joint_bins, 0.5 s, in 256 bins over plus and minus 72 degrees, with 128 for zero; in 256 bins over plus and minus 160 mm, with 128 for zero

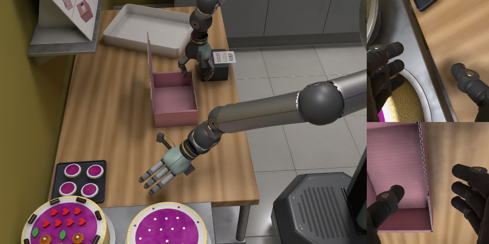R joints 101 23 -123 74 -63 13 -38, 647 -199 948, 7 -1 -100, -100 -1 -7, 59, tips 0 -39 145, 23 37 146, 0 37 147, -23 38 146. L joints 93 23 -133 68 -28 -22 -168, 806 257 918, 70 12 -71, -38 -77 -51, 58, tips 0 39 145, 23 -37 147, 0 -37 146, -23 -37 147. Torso joints 803. Base. Camera 736 1036 1992, -2 -69 -73, -100 5 -2

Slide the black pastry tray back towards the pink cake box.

128 128 129 130 128 127 130 121 128 128 128 128 128 128 128 128 128 128 128 128 128 128 128 128 128 128 128 120 128 128 128 128 128 128 128 128 128 128 128 128 128 131 126 128
